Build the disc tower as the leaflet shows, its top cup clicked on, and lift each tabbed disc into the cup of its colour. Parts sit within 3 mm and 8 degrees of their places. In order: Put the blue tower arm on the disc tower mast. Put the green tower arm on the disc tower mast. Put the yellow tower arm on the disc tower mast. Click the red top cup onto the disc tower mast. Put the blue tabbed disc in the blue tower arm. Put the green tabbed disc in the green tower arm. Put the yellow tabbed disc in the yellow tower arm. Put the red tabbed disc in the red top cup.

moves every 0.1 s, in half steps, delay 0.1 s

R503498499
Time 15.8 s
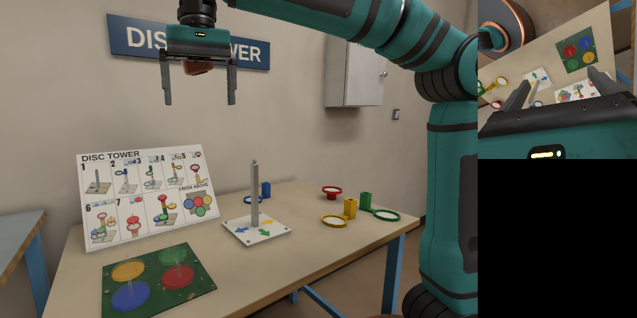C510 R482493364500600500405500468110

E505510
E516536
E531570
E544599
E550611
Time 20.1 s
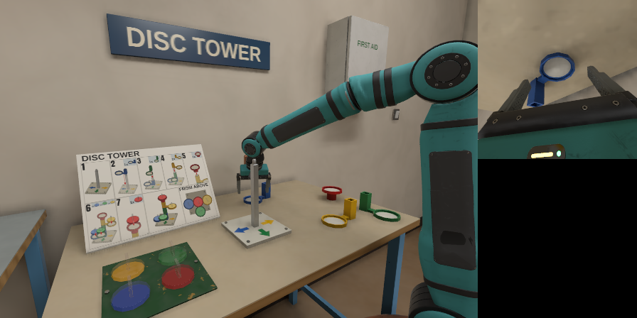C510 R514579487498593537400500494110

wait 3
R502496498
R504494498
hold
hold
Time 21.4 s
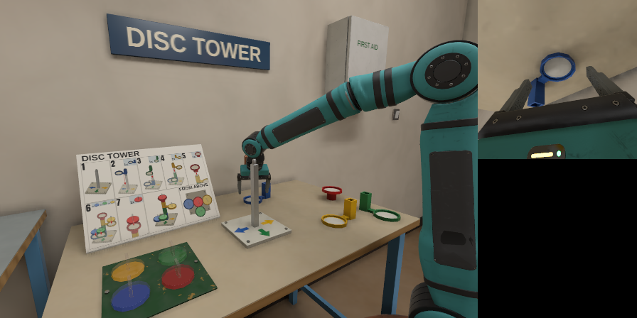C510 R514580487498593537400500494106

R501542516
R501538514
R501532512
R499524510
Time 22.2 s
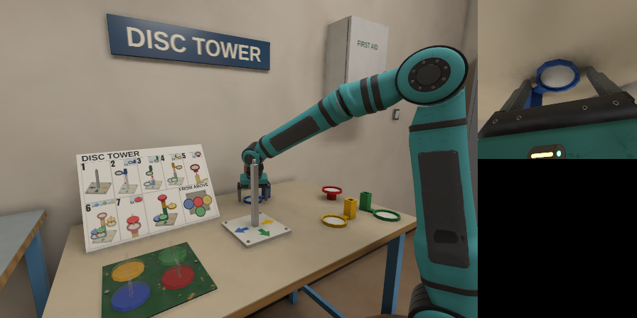C510 R514590491498593537400500494106

hold
R502498500502500500462
hold
hold
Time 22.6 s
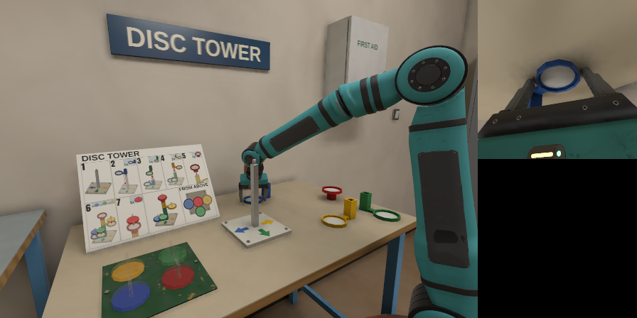C510 R514590491498593537400500494084

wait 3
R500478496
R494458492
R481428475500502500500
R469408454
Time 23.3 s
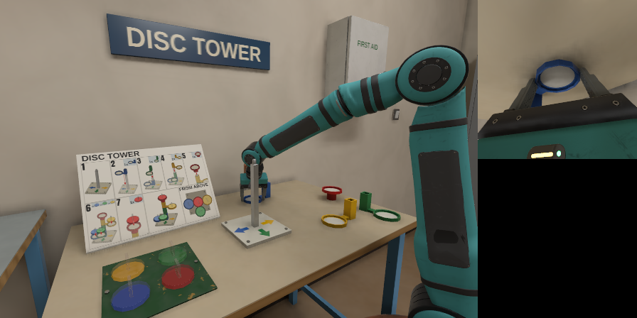C510 R514588491498593537400500494082

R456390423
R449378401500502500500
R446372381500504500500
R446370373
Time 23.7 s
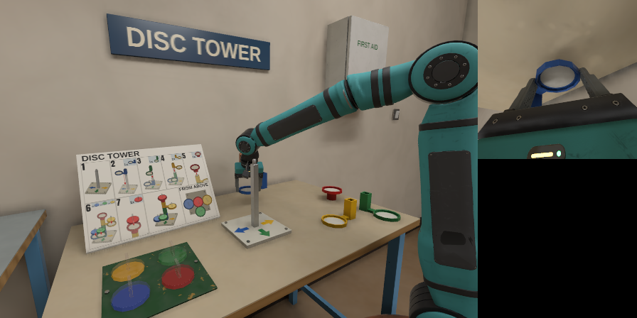C510 R508574482498593537400500495082

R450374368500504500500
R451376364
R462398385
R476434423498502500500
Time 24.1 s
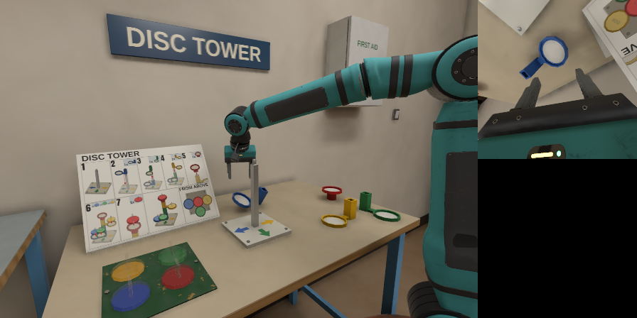C510 R500554462499592538400500497068

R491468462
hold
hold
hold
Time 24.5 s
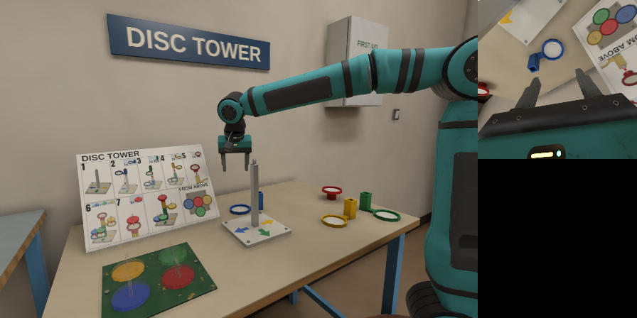C510 R496546453500593538400500498068

R504512504498504500538
R506530510496510500500
R506554518492518500500
R508574522488524502500
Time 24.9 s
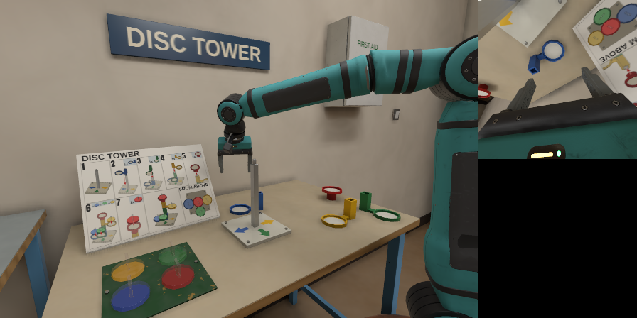C510 R497549454501593536400500501100

R509598530484532502500
R512616535482538503500
R510622537482540504500
R509612535484538504500
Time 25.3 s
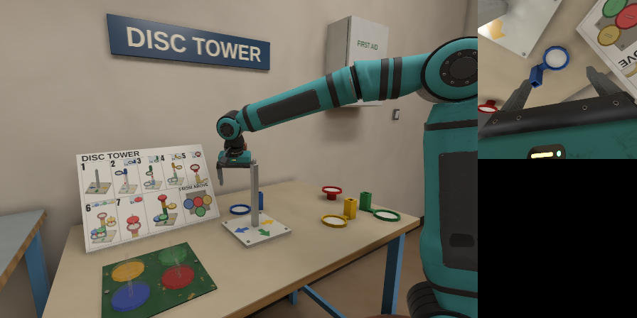C510 R497564458505596528402500518106

R507588525487530505500
R507562519490520503500
R505534509494512502500
hold
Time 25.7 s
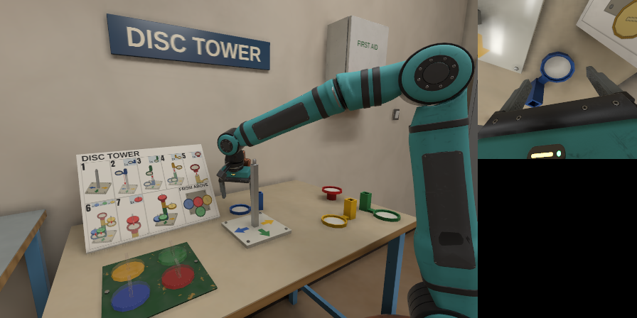C510 R498578463507598520406500533106

R503504501
hold
hold
hold
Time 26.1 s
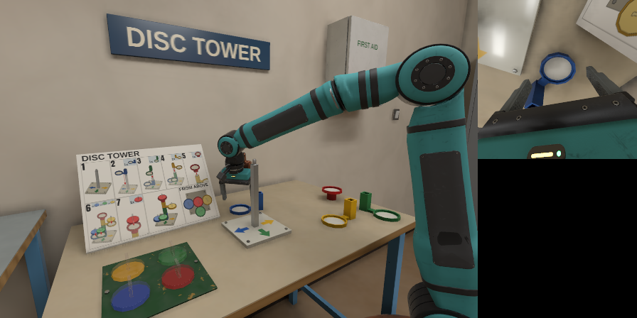C510 R498579463507598519406500535106

R503516503
R505536507
R506550511
R506552511
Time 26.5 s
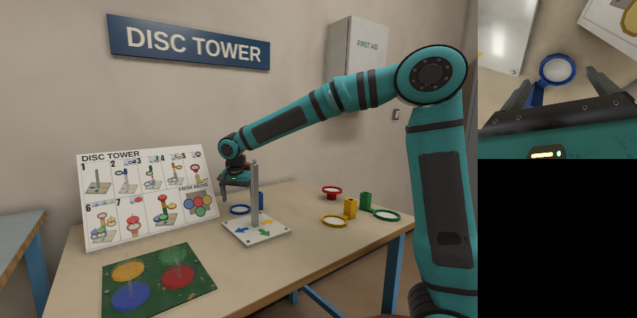C510 R499583464507598519406500535106

R505542509
R506532504
R505520502
R503508501
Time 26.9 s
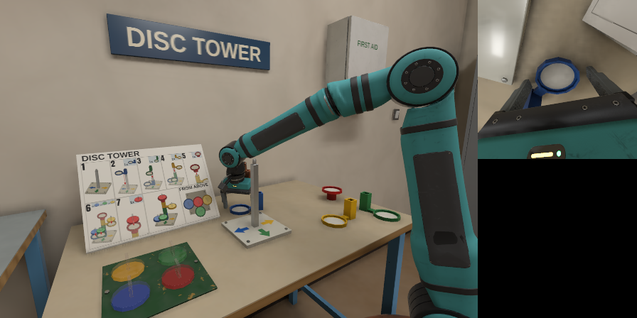C510 R499590465507598519406500535106

hold
hold
hold
R502498499500500500462
hold
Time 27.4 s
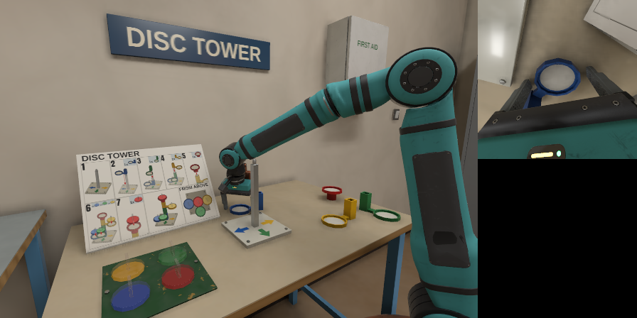C510 R499591465507598520406500535106

hold
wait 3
R500478496
R498458490
R493428475500498500500
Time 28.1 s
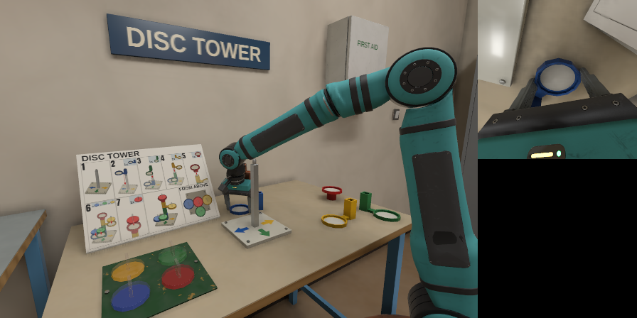C510 R499591465507598519406500535082

R486404456500496500500
R481376437500490500500
R477356425500488500500
R478344419500482500500
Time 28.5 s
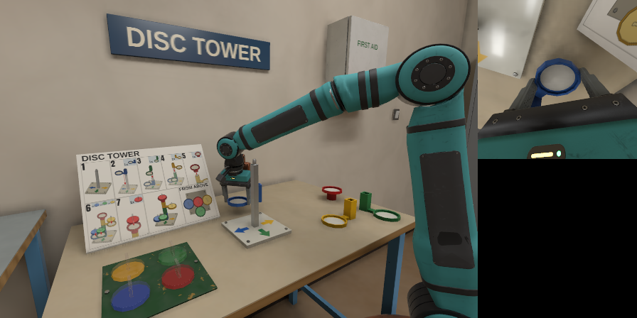C510 R497578460507598520406500533082

R480338418500480500500
R483338417500476500500
R486338417500476500500
R491346410500474500500
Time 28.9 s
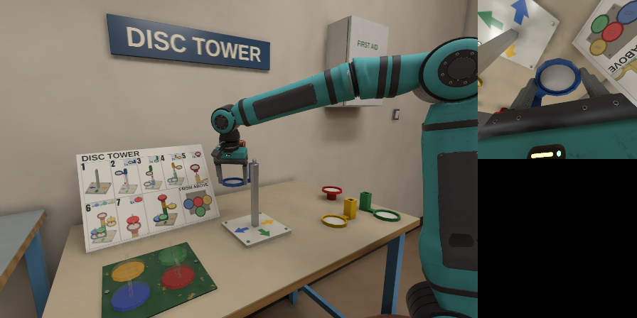C510 R494554448505598521403500523082

R496358399500474500500
R504388392498474500500
R510422392498478500500
R515458404498482500500
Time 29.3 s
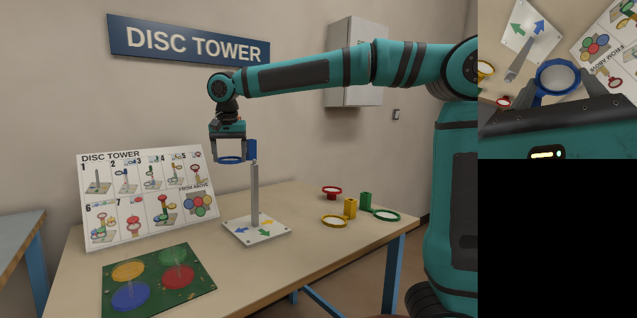C510 R492532433502598521400500510082

R517486419500488500500
R515500439500492500500
R515506456
R510504472
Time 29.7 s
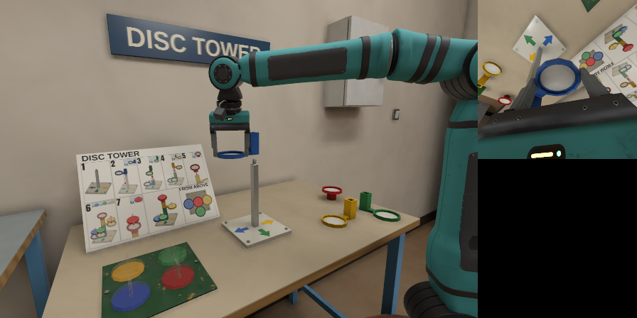C510 R494528420500598521400500502082

R508502486500498500500
hold
hold
R502496498
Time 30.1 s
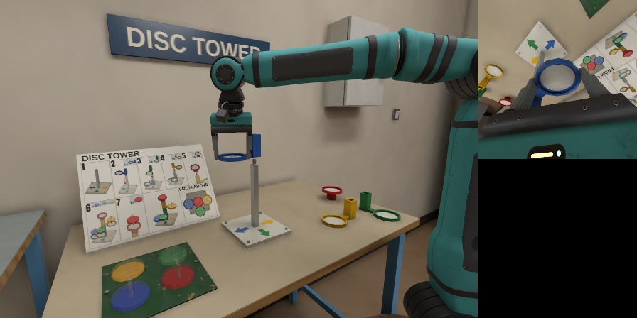C510 R495529417500598521400499500082

R502496498
R502498498
R502510498
R502522498500500498500
R502528498
R502530498
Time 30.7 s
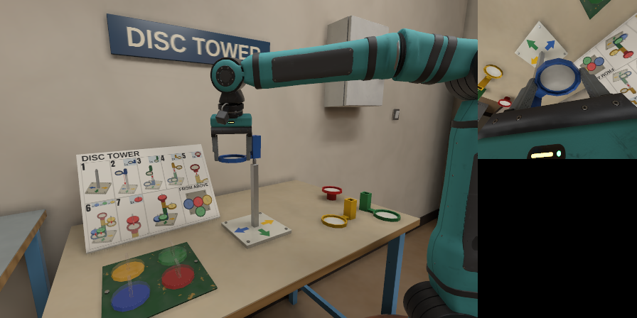C510 R495530417500598521400500500082

R502526498
R502524498
R502522500
R502522500
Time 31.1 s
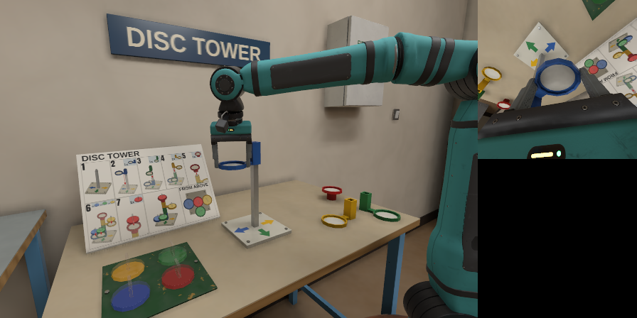C510 R495535416500598521400500500082

R502528500
R504532498
R504542498
R504552498
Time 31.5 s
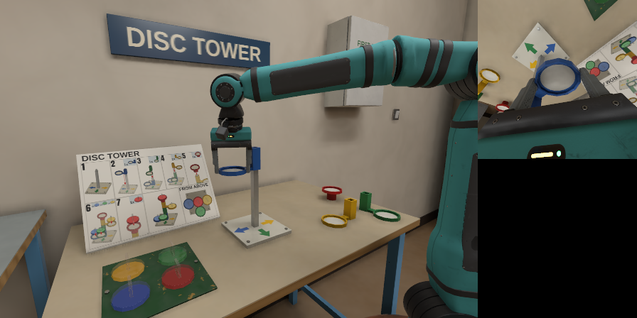C510 R495540417500598521400500500082

R502570498
R502586498
R502600498
R502610498
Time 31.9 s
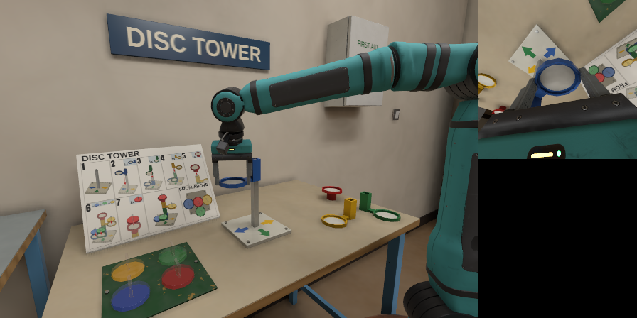C510 R495550417500598521400500500082

R502616498
R502616498
R502608498
R504594498
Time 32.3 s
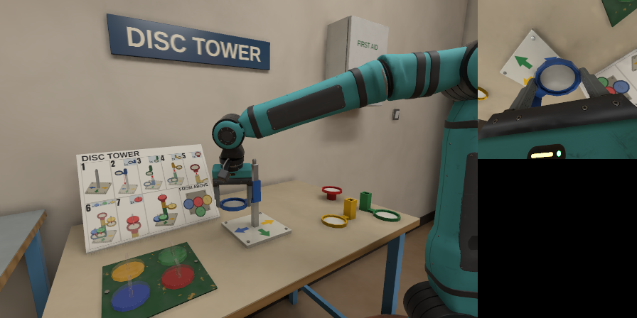C510 R495568417500598521400500500082

R502576498
R502560498
R502544498
R502532500
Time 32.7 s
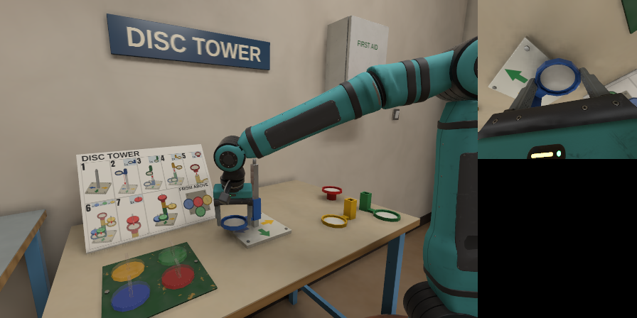C510 R495582416500598521400500500082

R502522498
R502516500
hold
hold
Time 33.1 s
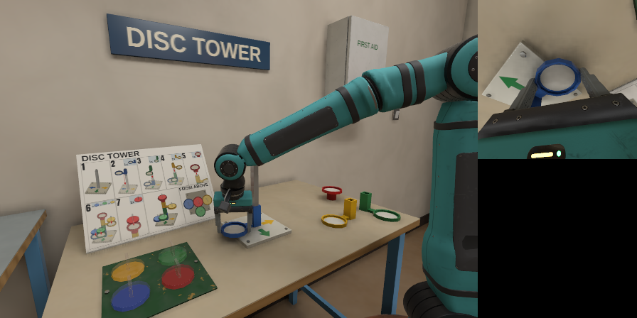C510 R495587416500598521400500500082

hold
hold
R502498498500500500512
hold
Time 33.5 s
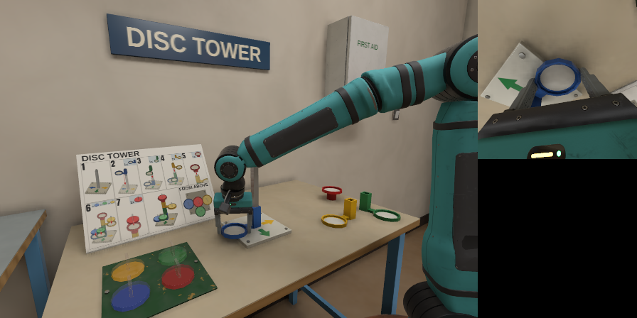C510 R495588417500598521400500500082

hold
hold
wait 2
R500494482502498500512
R498488462504494500500
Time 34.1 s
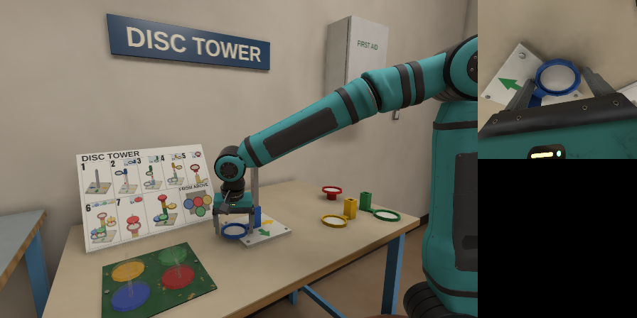C510 R495588416500598521400500500094

R500482436504486502500
R509476416506480502500
R532472409506474502500
R561470411508472500500
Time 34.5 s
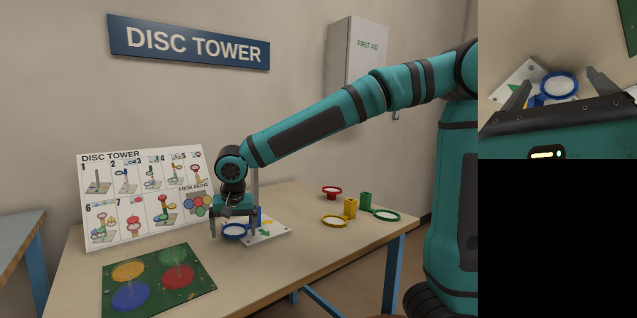C510 R495585407498597523400500493106

R600470434508470501500
R634472459508470501500
R659476492508472503500
R672482516505476503500
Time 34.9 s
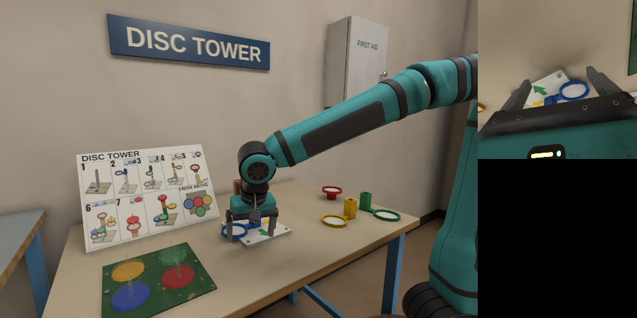C510 R510581397494596527403500477106

R676486536506480501500
R677492549504482501500
R677492558504484499500
R675494563504486501500
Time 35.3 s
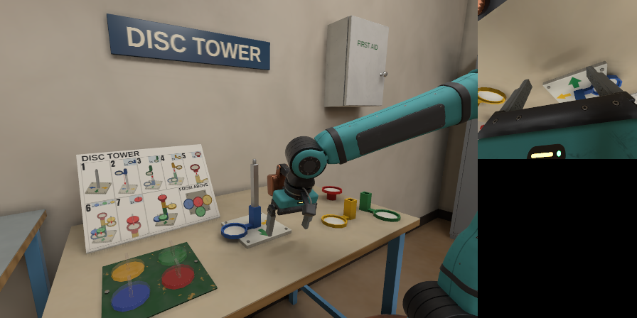C510 R536579403489595529406499466106

R663494561504488500500
R648496556504490500500
R631496550504492500500
R614498545504492500500
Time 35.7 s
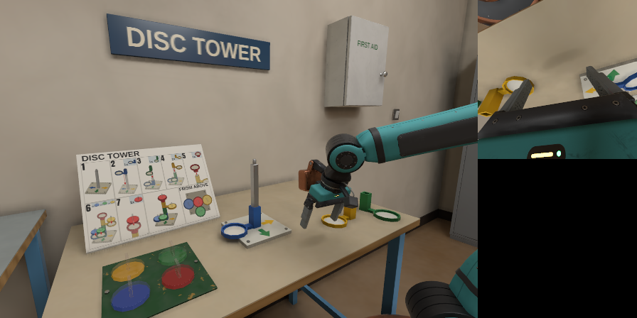C510 R561579412486595529409499460106

R603496540504494500500
R593498536504494500500
R587496535504494500500
R579496534
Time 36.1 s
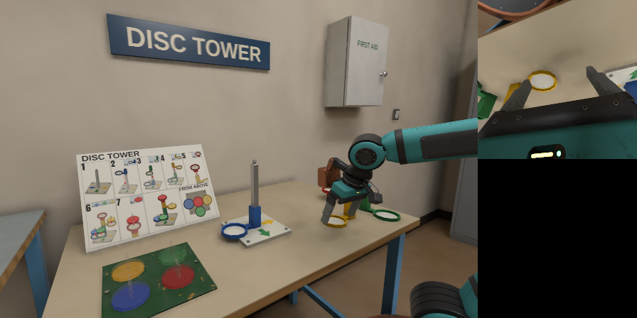C510 R578579418484594530410499456106

R573496532503496499500
R570496531503496499500
R568498530503494499500
R568498529
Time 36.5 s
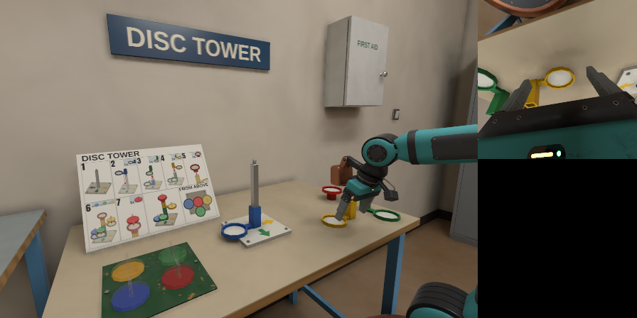C510 R589578423483594530412499453106

R568498530503496499500
R568498530503496499500
R568498531
R566498530503496499500
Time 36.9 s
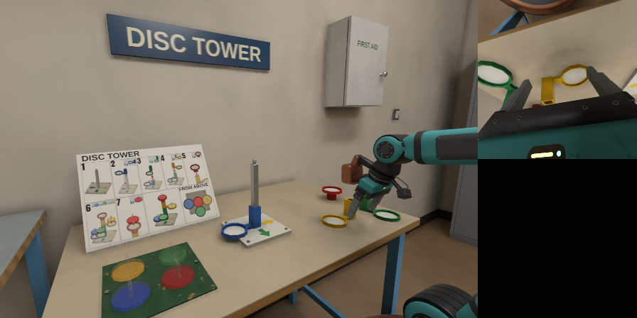C510 R600578427482593531413499451106

R568498530
R568498530501496498500
R570498532501496498500
R572500531501496498500
